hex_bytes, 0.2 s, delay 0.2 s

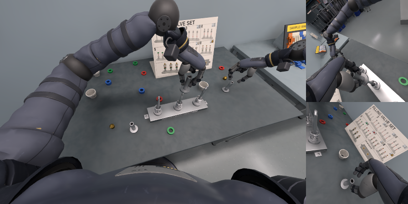R 449 405 422, 0 100 -1, -73 1 69, 27, tips 15 26 124, 24 68 126, 6 68 126, -10 40 66, -21 39 60. L 130 292 283, 1 100 0, -100 1 6, 10, tips 15 -35 125, 23 -60 125, 6 -60 125, -10 -42 56, -22 -42 51. Base. Camera 504, 0 83 55, 100 0 0

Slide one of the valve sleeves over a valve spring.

800800800800800800B588008008008008008008008008008008008008008008007E98008597DF803804FFF800800800800800800800800800800800800800800800800800800
